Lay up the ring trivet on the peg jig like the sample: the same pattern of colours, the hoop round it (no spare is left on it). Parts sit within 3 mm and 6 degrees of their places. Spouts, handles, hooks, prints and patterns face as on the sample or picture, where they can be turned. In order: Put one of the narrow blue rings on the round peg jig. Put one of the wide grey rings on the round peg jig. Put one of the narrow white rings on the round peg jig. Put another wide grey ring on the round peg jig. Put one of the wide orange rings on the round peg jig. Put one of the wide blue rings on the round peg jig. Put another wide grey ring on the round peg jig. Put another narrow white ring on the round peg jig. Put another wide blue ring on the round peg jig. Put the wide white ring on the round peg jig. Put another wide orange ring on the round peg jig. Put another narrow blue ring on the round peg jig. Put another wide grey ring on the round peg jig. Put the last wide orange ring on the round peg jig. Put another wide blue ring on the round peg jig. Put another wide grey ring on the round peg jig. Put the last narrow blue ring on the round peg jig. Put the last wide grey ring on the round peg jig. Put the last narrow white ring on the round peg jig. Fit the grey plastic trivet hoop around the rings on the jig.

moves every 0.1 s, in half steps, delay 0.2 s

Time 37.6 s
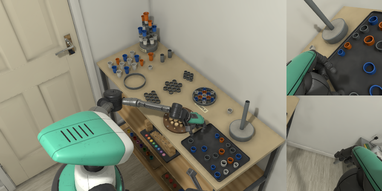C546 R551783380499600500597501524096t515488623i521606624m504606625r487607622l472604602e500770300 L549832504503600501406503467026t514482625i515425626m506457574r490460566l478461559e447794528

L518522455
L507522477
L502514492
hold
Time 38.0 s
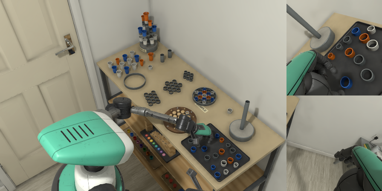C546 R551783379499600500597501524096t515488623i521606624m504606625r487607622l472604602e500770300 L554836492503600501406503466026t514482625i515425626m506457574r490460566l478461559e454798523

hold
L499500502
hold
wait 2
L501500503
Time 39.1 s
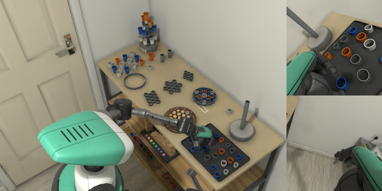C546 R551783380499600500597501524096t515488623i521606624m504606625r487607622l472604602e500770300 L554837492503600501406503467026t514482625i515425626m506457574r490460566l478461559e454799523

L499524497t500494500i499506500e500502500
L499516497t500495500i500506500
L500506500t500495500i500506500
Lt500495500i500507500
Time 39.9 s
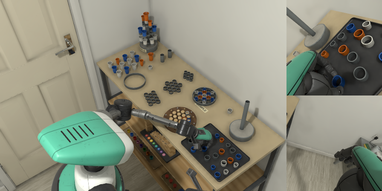C546 R551783380499600500597501524096t515488623i521606624m504606625r487607622l472604602e500770300 L554841491503600501406503467013t515473624i515435625m506456574r490460566l478461559e454799523

L500488500m500500497r500500497
L499474502t501492498i501507498m500500497r500500497l500500498
L497458505m500500497l500500498
L493450514m500500497r500500497l500499498
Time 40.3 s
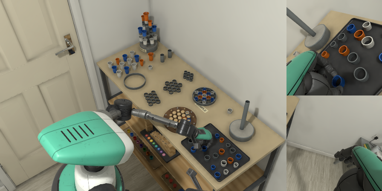C546 R551783380499600500597501524096t515488623i521606624m504606625r487607622l472604602e500770300 L554839491503600501406503467012t515473624i515436626m506456570r490460562l479461556e454799523

L481456542
L470468574t501493499m500500497r500499498l500499498
L464482596
L459494605
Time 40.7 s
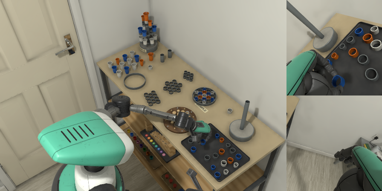C546 R551783379499600500597501524096t515488623i521606624m504606625r487607622l472604602e500770300 L551831499504600501406504467012t515472624i515436626m507456567r490460559l479460554e449794527

L458500608t500492498m500499499r499499499l500499499
L458500608e432444529
L458500608
L458500608
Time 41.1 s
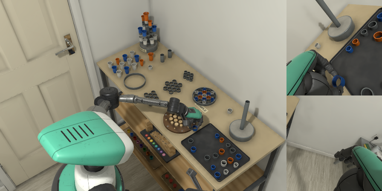C546 R551783380499600500597501524096t515488623i521606624m504606625r487607622l472604602e500770300 L542830521504600501406504467012t515472624i515436626m507455565r490458558l478459552e435785534

L461504597
L468506582
L476512557
L485514535
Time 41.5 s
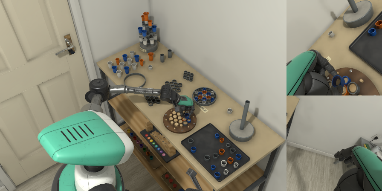C546 R551783380499600500597501524096t515488623i521606624m504606625r487607622l472604602e500770300 L535830541504600501406504467012t515472624i515436626m507455565r490458558l478459552e425775537

L494508517
hold
L500500500
hold
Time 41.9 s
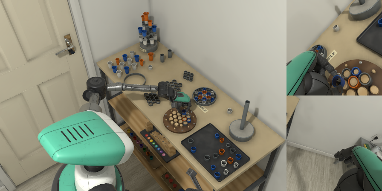C546 R551783380499600500597501524096t515488623i521606624m504606625r487607622l472604602e500770300 L533832546504600501406504467012t515472624i515436626m507455565r490458558l478459552e424774537

hold
hold
L499500497
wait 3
L500508500
L498516499
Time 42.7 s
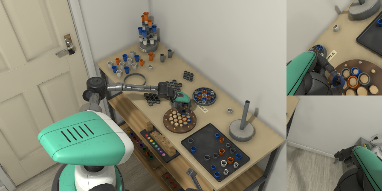C546 R551783380499600500597501524096t515488623i521606624m504606625r487607622l472604602e500770300 L533832546504600501406504467012t515472624i515436626m507455565r490458558l478459552e424774537

L498518499
L500514500
L500508500
L500506500
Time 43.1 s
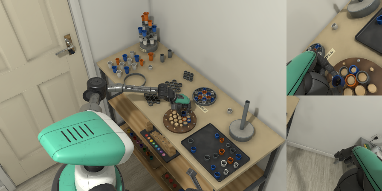C546 R551783380499600500597501524096t515488623i521606624m504606625r487607622l472604602e500770300 L533835546503600501406504467012t515472624i515436626m507455565r490458558l478459552e424775537

hold
hold
hold
L500500500t500497499i500504499
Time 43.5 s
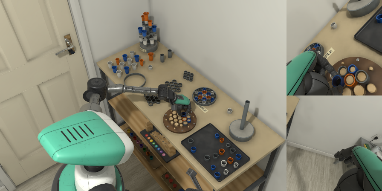C546 R551783380499600500597501524096t515488623i521606624m504606625r487607622l472604602e500770300 L533836546504600501406504467012t515472624i515436626m507455565r490458558l478459552e424775537

L500502500t501500500i500501500
Lt500501500i500499500
Lt500501500i500498500
Lt500502500i500497500
Lt500502500i500497500
L499494502t500507500i500490500m500501503r500500502l500500502
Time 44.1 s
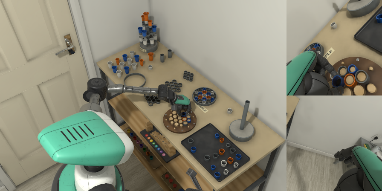C546 R551783379499600500597501524096t515488623i521606624m504606625r487607622l472604602e500770300 L533837546504600501406504467015t515474625i515434626m507455565r490458558l478459552e424776537

L498488499t500506500i500489500m500501505
L502478487i500493500m500500506r500501506l501502504
L504474469i500499500m500500506l500501503
L508478444i500502500r500501505l500500503
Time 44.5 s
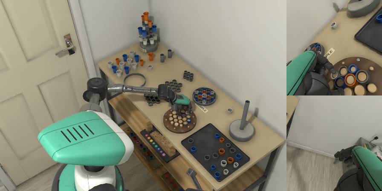C546 R551783380499600500597501524096t515488623i521606624m504606625r487607622l472604602e500770300 L532835546503600501406504467025t515480624i515424626m507456569r490459560l478459554e424775537

L510488420r500500502l500500502
L511496405r500500502
L514498400m500500501
L513500397l501500501
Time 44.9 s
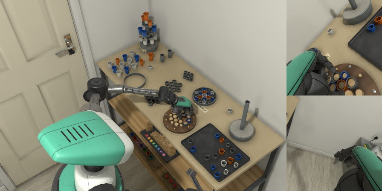C546 R551783380499600500597501524096t515488623i521606624m504606625r487607622l472604602e500770300 L534832533504600501406504467026t515481624i515425626m507456573r490460565l478460558e426777536

L512504399
L511510410l501501501e537536487
L510518425500502500500
L506522452
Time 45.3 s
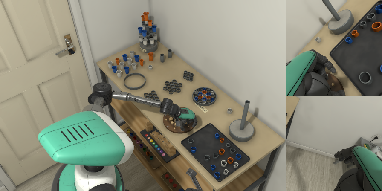C546 R551783380499600500597501524096t515488623i521606624m504606625r487607622l472604602e500770300 L537832512504600501406504467026t515481624i515425626m507456574r490460566l479460559e433785534

L502524474
L502514492
hold
L500500500
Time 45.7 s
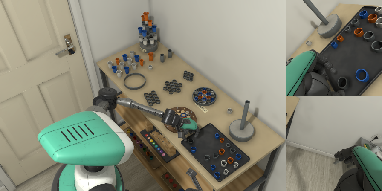C546 R551783380499600500597501524096t515488623i521606624m504606625r487607622l472604602e500770300 L538837503503600501406504467026t515481624i515425626m507456574r490460566l479461559e436789532

hold
L498502499t500497500i500503500
L500512500t500495500i500505500
L502522501t500495500i500506500
L502522501t500495500i500506500
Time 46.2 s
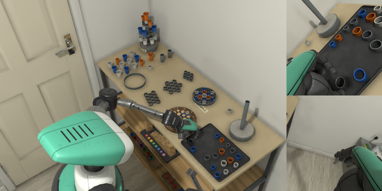C546 R551783379499600500597501524096t515488623i521606624m504606625r487607622l472604602e500770300 L538838503503600501406504467022t515479625i515428626m507456574r490460566l479461559e436790532

L500514500t500496500i500506500
Lt500496500i500506500
L500502500t500495500i500506500
L500500500t500499500i500502500
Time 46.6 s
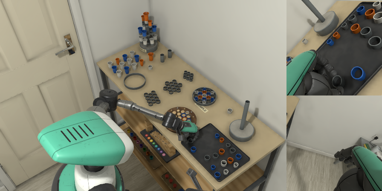C546 R551783380499600500597501524096t515488623i521606624m504606625r487607622l472604602e500770300 L538841503503600501406504467014t515474625i515435626m507456574r490460566l479461559e436791532

Lt500495498i501506498m500500499r500500499l500500499
Lt500492498i501508497m500500497r500500497l500500497
L500498500
L500488500t501491498i501508498m500500497r500500497l501499497
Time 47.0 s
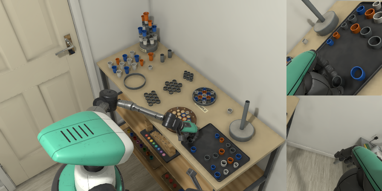C546 R551783380499600500597501524096t515488623i521606624m504606625r487607622l472604602e500770300 L538841503503600501406504467012t515474624i515437625m507456573r490460565l479461558e436791532

L499476502m500500497r500500497
L498464504m500500497l501499498
L498456508m500500497r500500497l500500498
L495456533
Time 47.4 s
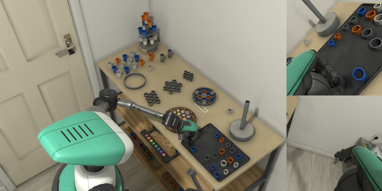C546 R551783380499600500597501524096t515488623i521606624m504606625r487607622l472604602e500770300 L538837504503600501406504467012t515473624i515436625m507456569r490460561l479460555e436789532

L491462563m500500497r500499497l500499498
L489478586
L488490597
L488498601
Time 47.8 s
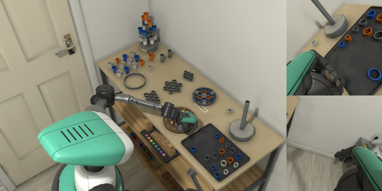C546 R551783379499600500597501524096t515488623i521606624m504606625r487607622l472604602e500770300 L537830515503600501406504467012t515473624i515436625m507456566r490459558l479459552e431783535

L486500600m500500499r500499499
L486502600
L487502598500498500500
L489504590
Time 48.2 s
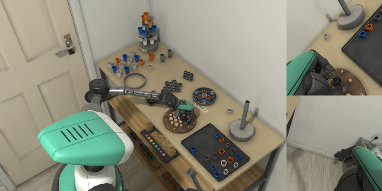C546 R551783380499600500597501524096t515488623i521606624m504606625r487607622l472604602e500770300 L534830535503600501405504468012t515473624i515436625m507456565r490458558l479459552e425776537

L490506575
L493510555
L496512531
L497508514
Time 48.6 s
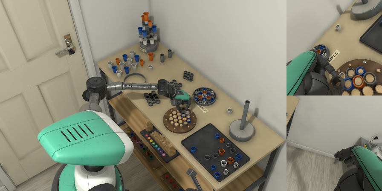C546 R551783380499600500597501524096t515488623i521606624m504606625r487607622l472604602e500770300 L532831551503600501406504467012t515473624i515436625m507456565r490458557l479459552e424774537

hold
hold
hold
L501510498
L501518498
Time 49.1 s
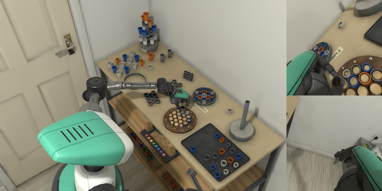C546 R551783380499600500597501524096t515488623i521606624m504606625r487607622l472604602e500770300 L532832553503600501406504467012t515473624i515436625m507456565r490458557l479459552e424774537

L501522498
L500516500
L500512500
L500506500
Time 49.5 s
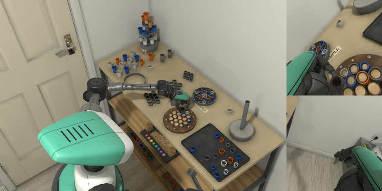C546 R551783380499600500597501524096t515488623i521606624m504606625r487607622l472604602e500770300 L532836553503600501406504467012t515473624i515436625m507456565r490458557l479459552e424776537

L500504500
hold
hold
L500498500
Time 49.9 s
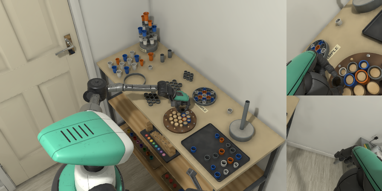C546 R551783380499600500597501524096t515488623i521606624m504606625r487607622l472604602e500770300 L532837553503600501406504467012t515473624i515436625m507456565r490458557l479459552e424776536

hold
hold
L500498500
hold
L500498500
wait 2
L500500500t500496499i501504499
L500502500t500501500i500501500
Li500499500
Lt500501500i500498500
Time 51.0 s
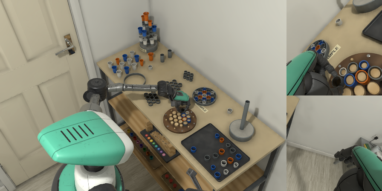C546 R551783380499600500597501524096t515488623i521606624m504606625r487607622l472604602e500770300 L532837553503600501406504467013t515474624i515436626m507456565r490458557l479459552e424776536

Lt500502500i500497500
Lt500503500i500497500
L500492500t500504500i500494500m500501504r500500502l500501502
L501486498t500502500m500500506r500500504l501502503
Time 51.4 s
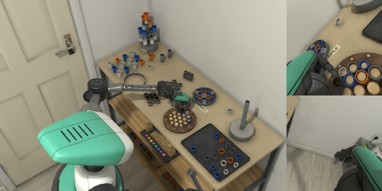C546 R551783380499600500597501524096t515488623i521606624m504606625r487607622l472604602e500770300 L532837553503600501406504467017t515476624i515433626m507456565r490458557l479459552e424776536

L508476488500502500500t500501500m499500506r500501503l500502505
L516472472500504500500m499500505
L532478449500506500500r500500502l500500503
L547488427500508500500m500500502r500500502e538528494
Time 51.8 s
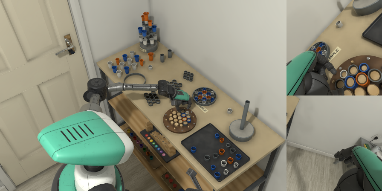C546 R551783380499600500597501524096t515488623i521606624m504606625r487607622l472604602e500770300 L534833551504600501405504468021t515478624i515428626m506457572r490459561l478461557e425776536

L558494415500508500500l501500502
L561496408500508500500m500500501r500500502
L560500405500506500500l500500501
L559498407501506498500r500500502
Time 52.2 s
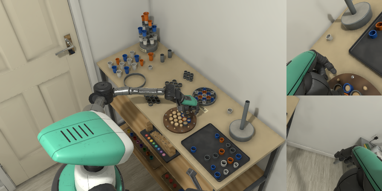C546 R551783380499600500597501524096t515488623i521606624m504606625r487607622l472604602e500770300 L545832534503600501404503473021t515478624i515428626m506457573r490459563l479461559e435784534

L559498407500508500500
L559498407500508500500r500501501
L561498408500508500500r500501501
L559498407501508498500
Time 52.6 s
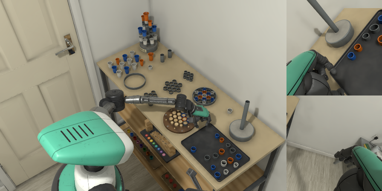C546 R551783380499600500597501524096t515488623i521606624m504606625r487607622l472604602e500770300 L557832515503600500403503478021t515478624i515428626m506457574r490459565l478461560e449792528

L559498407501508498500e572514458
L559500407501506498500
L561498408500506500500
L559498407500508500500
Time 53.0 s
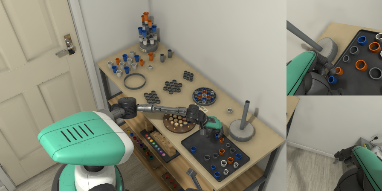C546 R551783380499600500597501524096t515488623i521606624m504606625r487607622l472604602e500770300 L570832496504600500402504483021t515478624i515428626m506457574r490460566l479461560e464796519

L559498407501508498500
L558502410501508498500
L551508418501506498500
L543516432501506498500
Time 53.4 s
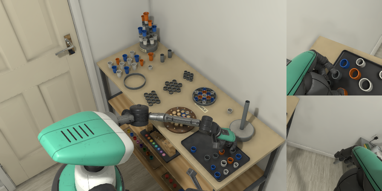C546 R551783380499600500597501524096t515488623i521606624m504606625r487607622l472604602e500770300 L582832476503600500401503488021t515478624i515428626m506457574r490460566l479461560e479796506

L529522454500506500500
L516522477
L506514492
hold
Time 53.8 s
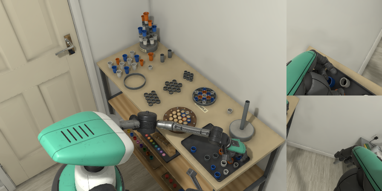C546 R551783379499600500597501524096t515488623i521606624m504606625r487607622l472604602e500770300 L589836466503600500400503492021t515478624i515428626m506457574r490460566l479461560e485796496

hold
hold
L497514501t500495500i499506500
L497526501e496506504
L497528501i500506500e496504504
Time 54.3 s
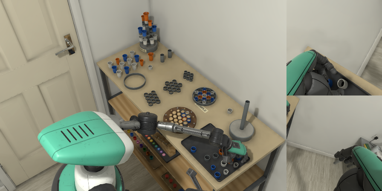C546 R551783379499600500597501524096t515488623i521606624m504606625r487607622l472604602e500770300 L589837466503600500400503492021t515478624i515428626m506457574r490460566l479461560e485797496

L500516500t500496500i501507500e497504501
L500506500t500496500i501507500e496502498
Lt500496500i500507500
L500500500t500499500i500503499
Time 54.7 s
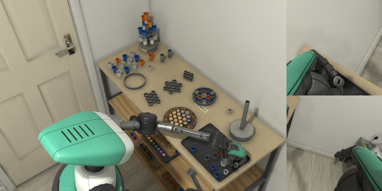C546 R551783380499600500597501524096t515488623i521606624m504606625r487607622l472604602e500771301 L589842466503600500400503492011t515472624i515436626m506457574r490460566l479461560e484798496

Lt500496499i500505498r500500499
Lt500494498i501507497m500500497r500500497l501500497
L500498500t500492498i501507498
L500488500m500500497r500500497
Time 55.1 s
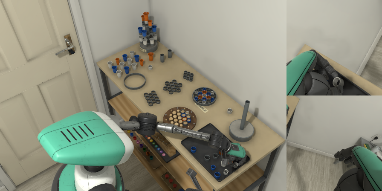C546 R551783380499600500597501524096t515488623i521606624m504606625r487607622l472604602e500770300 L589842466503600500400503492009t515472624i515439625m506457574r490460565l479461559e484798496

L497474501m500500497r500500497l500500497
L496460503t501493498m500500497
L491454509500498500500m500500497r500500497
L472456529500494500500m500500497r500499498l500499498
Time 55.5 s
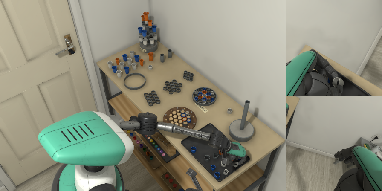C546 R551783379499600500597501524096t515488623i521606624m504606625r487607622l472604602e500770300 L589839466503600500400503492008t514471624i516440625m506456570r491460561l479461555e484796497

L450464551500492500500
L434480570500492500500i501507498m500499498r499499499
L426492577500492500500t501492498m500499498r499499499l500499499
L424500578499492502500e424500572
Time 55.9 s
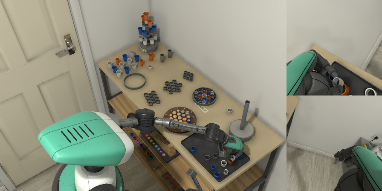C546 R551783379499600500597501524096t515488623i521606624m504606625r487607622l472604602e500770300 L582830473504600501401504488008t515471624i515439625m506456567r491459559l479460553e477796507

L424502578499492502500r500499499
L424502578499492502500
L423502580499492502500
L424502581499492502500
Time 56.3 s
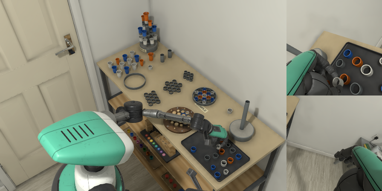C546 R551783380499600500597501524096t515488623i521606624m504606625r487607622l472604602e500770300 L566830489504600501402504482009t515471624i515439625m506455565r490458558l478459552e462796521

L425502579499492502500
L424502578499492502500
L424500578500492500500
L425502579500492500500
